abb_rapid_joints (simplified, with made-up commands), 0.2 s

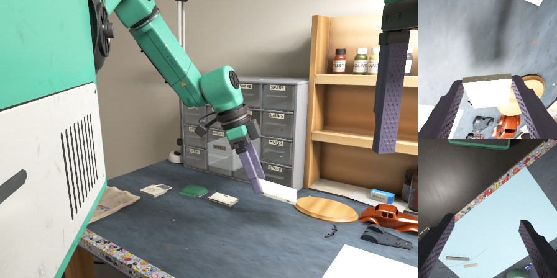R joints 107 7 -88 75 -75 98 -111, 384 72 287, 0 0 -100, 0 100 0, 80. L joints -1 120 -57 96 -14 27 99, 369 503 96, 35 -7 -93, 34 94 6, 60. Torso joints 735. Camera 188 -158 367, 10 96 -25, 99 -11 -2
T_ROB_R: MoveAbsJ [106.7,7.4,-88.2,75.2,-74.9,97.9,-110.8], v10, fine, tool0;
T_ROB_R: g_MoveTo 80.0;
T_ROB_L: MoveAbsJ [-1.2,120.1,-56.7,95.8,-14.0,26.6,99.1], v10, fine, tool0;
T_ROB_L: g_MoveTo 59.6;
Set_torso [735.2];

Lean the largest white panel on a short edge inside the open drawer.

T_ROB_L: MoveAbsJ [-8.6,127.3,-51.1,90.1,-15.7,37.0,101.0], v300, fine, tool0;
T_ROB_L: g_MoveTo 55.7;
